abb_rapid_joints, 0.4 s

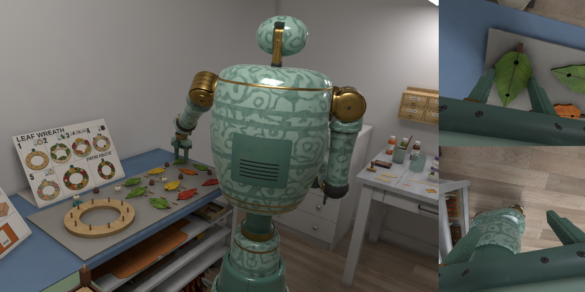R joints 5 3 -12 95 43 -118 52, 362 -196 789, 0 0 -100, 0 -100 0, 110. L joints 45 27 -1 34 49 -95 -16, 500 496 828, -1 0 -100, -39 -92 0, 54. Torso joints 428. Base. Camera -1131 -106 1530, 92 22 -33, 25 -97 6
T_ROB_R: MoveAbsJ [4.9,3.5,-11.8,95.0,43.4,-117.8,51.8], vmax, fine, tool0;
T_ROB_R: g_MoveTo 110.0;
T_ROB_L: MoveAbsJ [44.6,26.9,-0.7,34.1,49.2,-94.9,-16.1], vmax, fine, tool0;
T_ROB_L: g_MoveTo 54.0;
Set_torso [427.7];
Set_base [0.0,0.0,0.0];

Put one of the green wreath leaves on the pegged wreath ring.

T_ROB_L: MoveAbsJ [28.6,28.1,12.7,66.7,61.3,-122.2,5.5], vmax, fine, tool0;
T_ROB_L: g_MoveTo 44.1;
Set_base [0.1,-0.1,0.0];
